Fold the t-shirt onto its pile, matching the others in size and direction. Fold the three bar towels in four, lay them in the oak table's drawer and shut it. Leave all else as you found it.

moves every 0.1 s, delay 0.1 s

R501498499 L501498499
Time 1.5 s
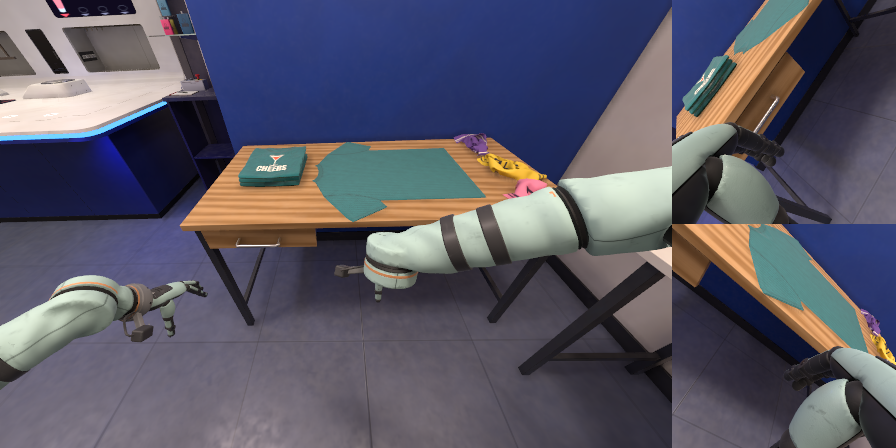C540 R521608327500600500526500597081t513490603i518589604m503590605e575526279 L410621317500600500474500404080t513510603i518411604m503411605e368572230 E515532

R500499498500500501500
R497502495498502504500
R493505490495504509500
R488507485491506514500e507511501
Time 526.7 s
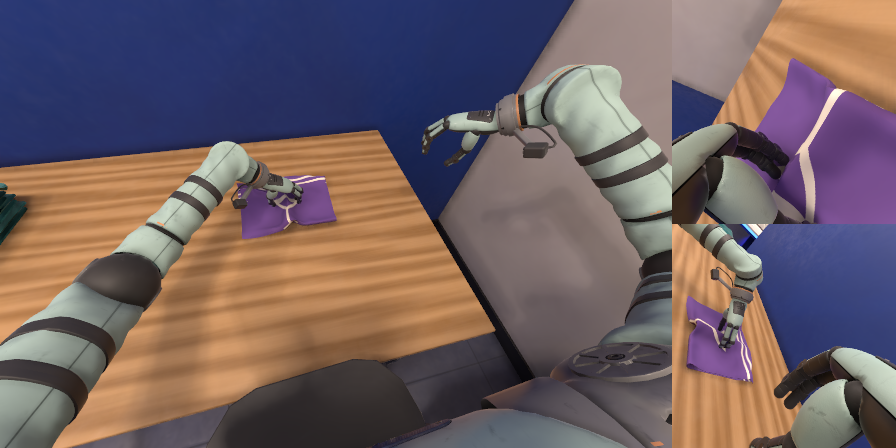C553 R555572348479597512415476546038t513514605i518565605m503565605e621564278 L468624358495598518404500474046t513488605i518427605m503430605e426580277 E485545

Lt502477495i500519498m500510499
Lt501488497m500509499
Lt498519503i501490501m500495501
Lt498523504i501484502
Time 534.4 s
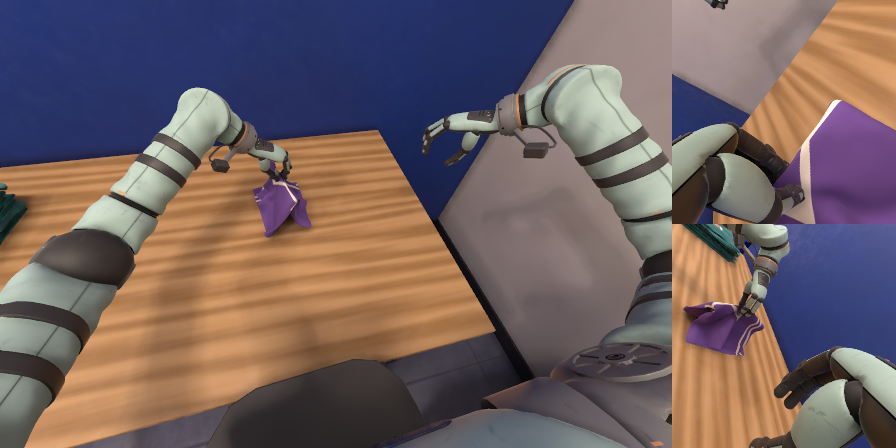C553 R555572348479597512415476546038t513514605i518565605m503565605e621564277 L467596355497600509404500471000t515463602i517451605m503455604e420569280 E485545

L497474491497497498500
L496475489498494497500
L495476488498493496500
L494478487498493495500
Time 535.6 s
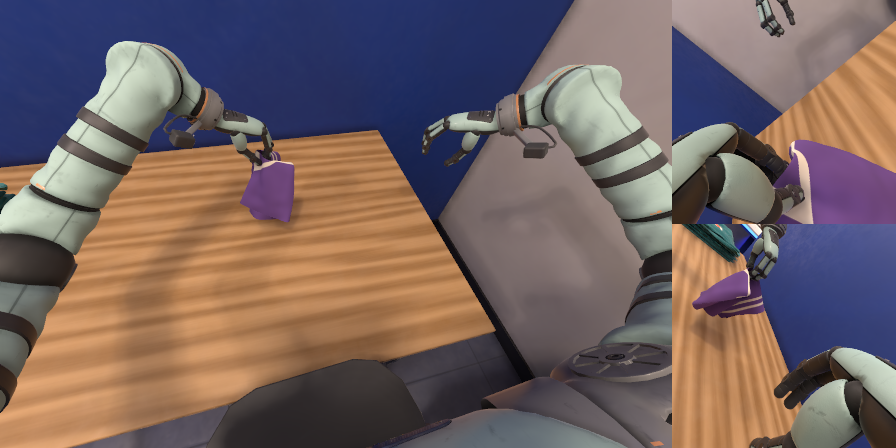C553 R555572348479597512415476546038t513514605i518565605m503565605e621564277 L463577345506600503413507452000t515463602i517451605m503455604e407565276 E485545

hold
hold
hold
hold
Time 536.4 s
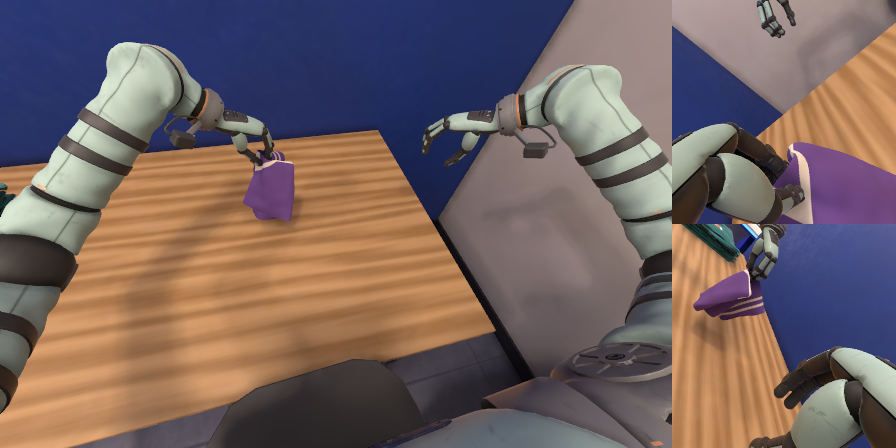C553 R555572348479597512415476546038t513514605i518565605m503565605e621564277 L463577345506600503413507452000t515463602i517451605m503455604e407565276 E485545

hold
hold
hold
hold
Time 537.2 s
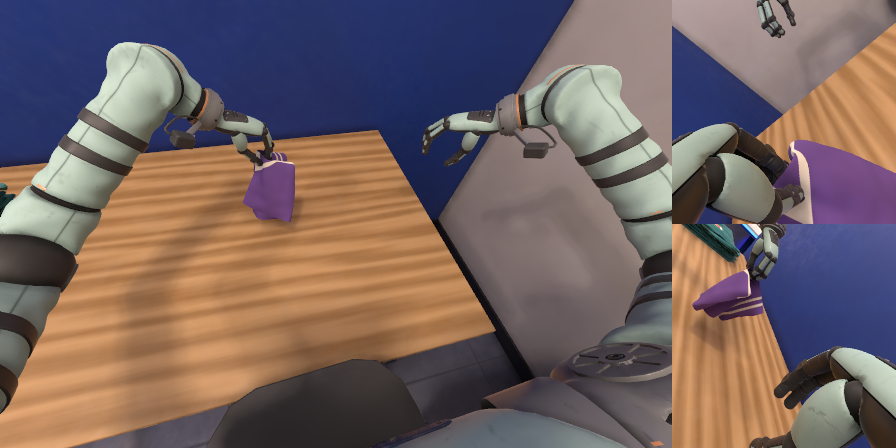C553 R555572348479597512415476546038t513514605i518565605m503565605e621564277 L463577345506600503413507452000t515463602i517451605m503455604e407565276 E485545

hold
hold
hold
hold
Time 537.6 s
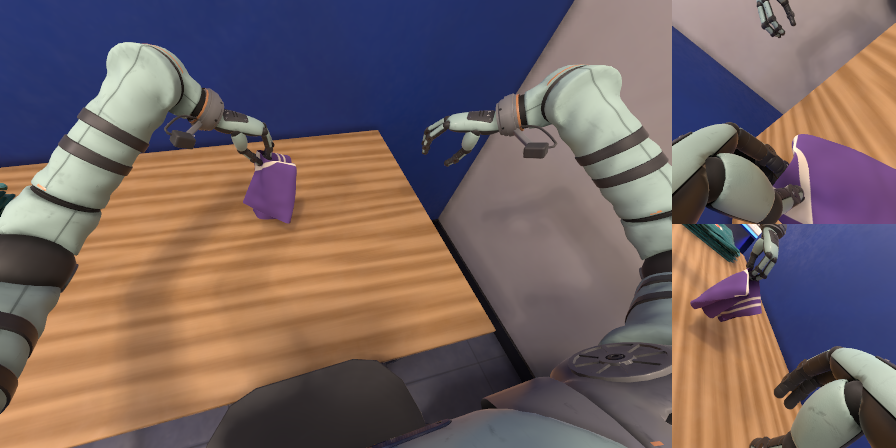C553 R555572348479597512415476546038t513514605i518565605m503565605e621564277 L463577345506600503413507452000t515463602i517451605m503455604e407565276 E485545

hold
hold
hold
hold
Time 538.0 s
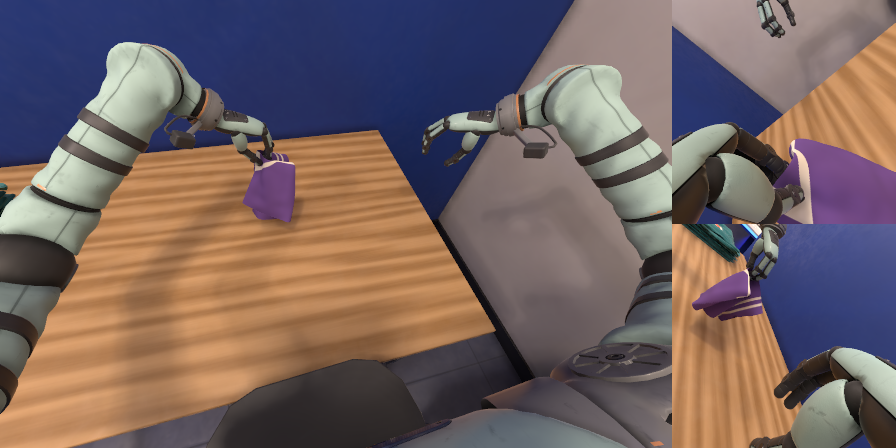C553 R555572348479597512415476546038t513514605i518565605m503565605e621564277 L463577345506600503413507452000t515463602i517451605m503455604e407565276 E485545

hold
hold
hold
hold
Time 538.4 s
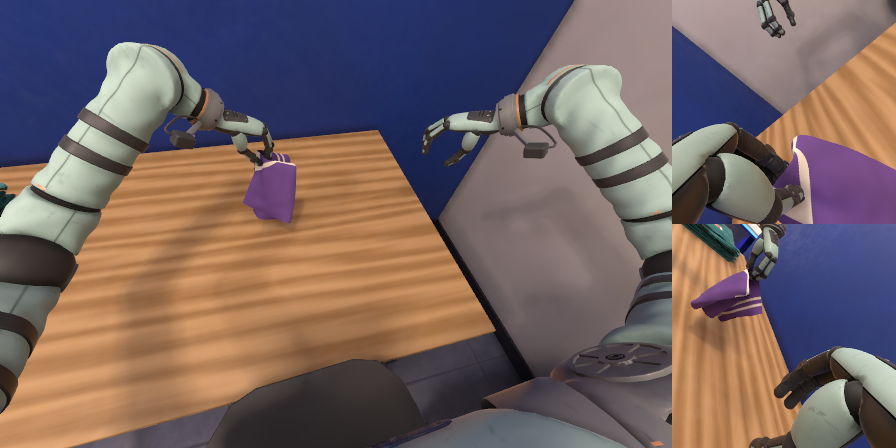C553 R555572348479597512415476546038t513514605i518565605m503565605e621564277 L463577345506600503413507452000t515463602i517451605m503455604e407565276 E485545

hold
L499503498500501500500
L498509498501503499500
L498512498501503499500
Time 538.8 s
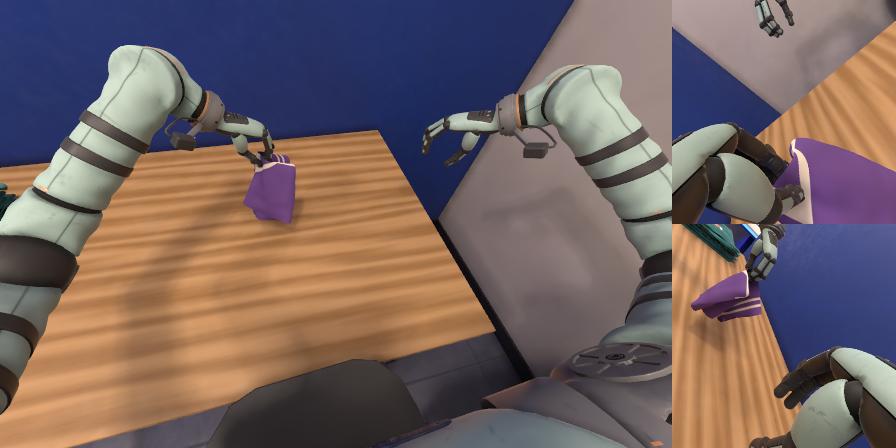C553 R555572348479597512415476546038t513514605i518565605m503565605e621564277 L463579344507600504412508454000t515463602i517451605m503455604e407567275 E485545

L498512497501503499500
L497513496501504498500
L497513496501505498500
L495512496501503498500
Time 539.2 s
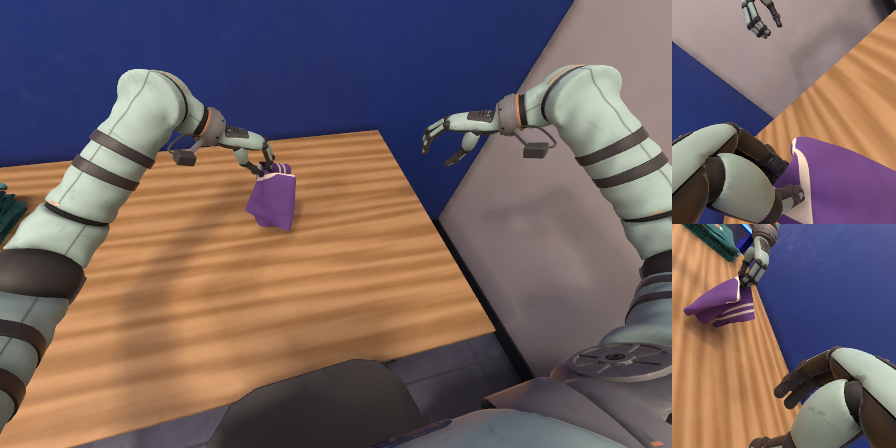C553 R555572348479597512415476546038t513514605i518565605m503565605e621564277 L462586344509599504409510460000t515463602i517451605m503455604e407571273 E485545

L491512495501502498500
L486512493501502498500
L483510492501501497500
L481510492501501497500
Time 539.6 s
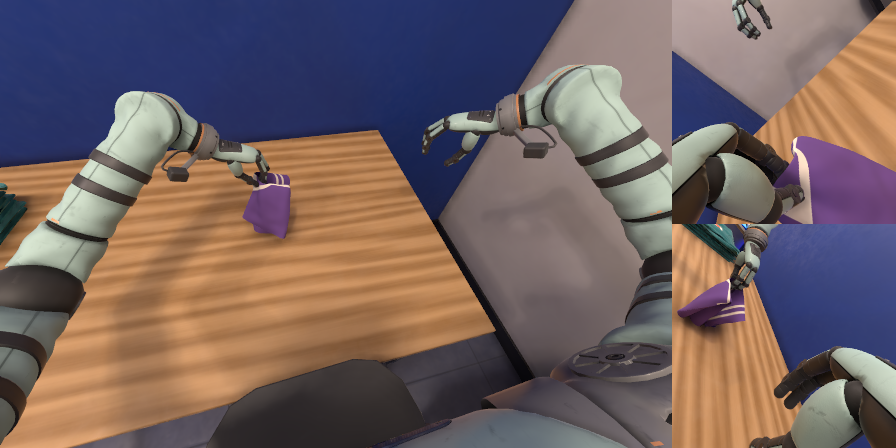C553 R555572348479597512415476546038t513514605i518565605m503565605e621564277 L457591341513599506409514462000t515463602i517451605m503455604e404576269 E485545

L480511492501502497500
L481512492501501497500
L482513492501501498500
L482512492501501498500
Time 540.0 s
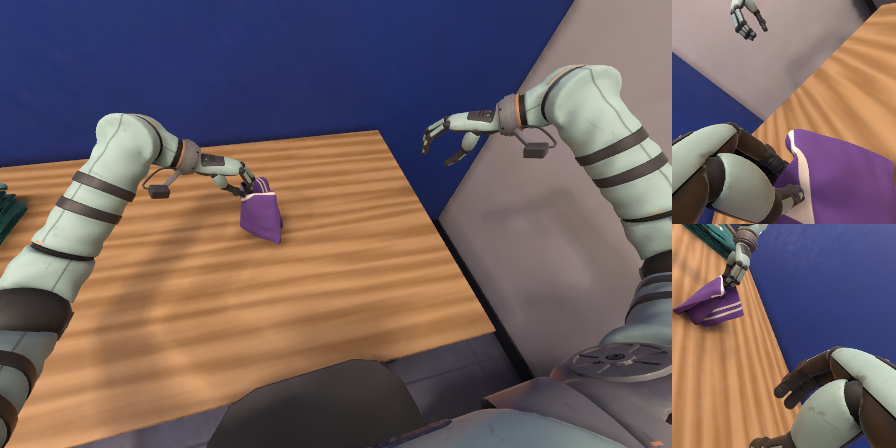C553 R555572348479597512415476546038t513514605i518565605m503565605e621564277 L449597339518598507409519464000t515462602i517451605m503455604e400581263 E485545

L482512492501501498500
L482513492501501497500
L483513493500501497500
L483513493501501498500
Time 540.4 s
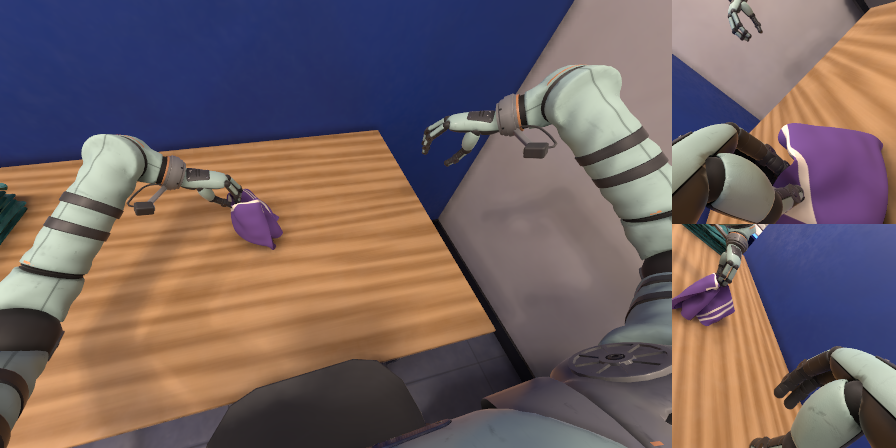C553 R555572348479597512415476546038t513514605i518565605m503565605e621564277 L442604336522597508409523466000t515462602i517451605m503455604e397585258 E485545

L483513493501501498500
L484512493501501497500
L484511493501501497500
L485512493501501498500
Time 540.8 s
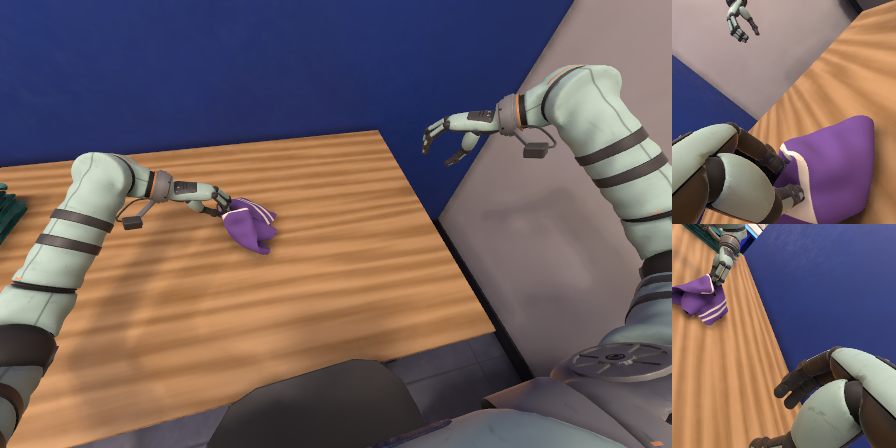C553 R555572348479597512415476546038t513514605i518565605m503565605e621564277 L435610333526596509409528468000t515462602i517451605m503455604e396588253 E485545

L486511493501501498500
L486510494501501497500
L487510495
L488509495500500498500
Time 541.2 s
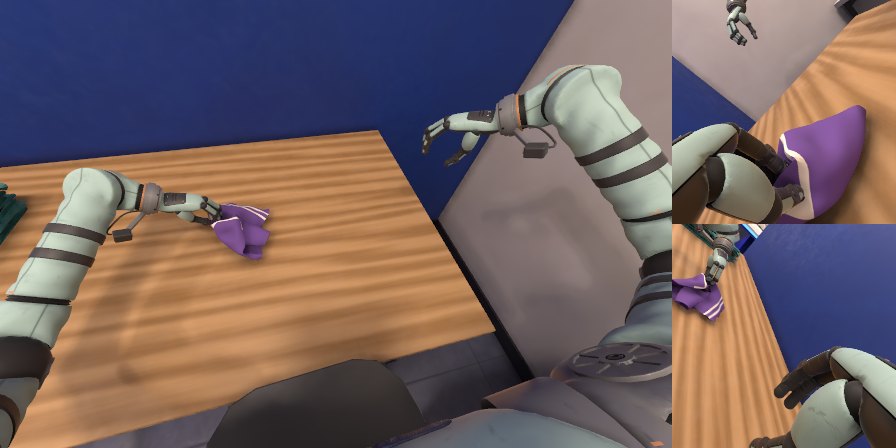C553 R555572348479597512415476546038t513514605i518565605m503565605e621564278 L429615331529595510410531469000t515462602i517451605m503455604e395591250 E485545

L489507495501500498500
L491507495501500498500
L492506495
L495503497
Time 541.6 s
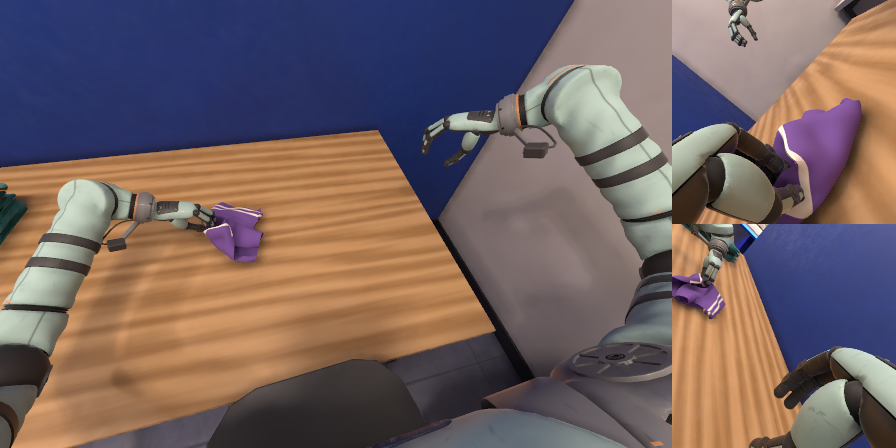C553 R555572348479597512415476546038t513514605i518565605m503565605e621564278 L425619329532594511411534469000t515462602i517451605m503455604e395592248 E485545

hold
hold
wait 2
L501498499
L502497500t500487494i500514494m500502498
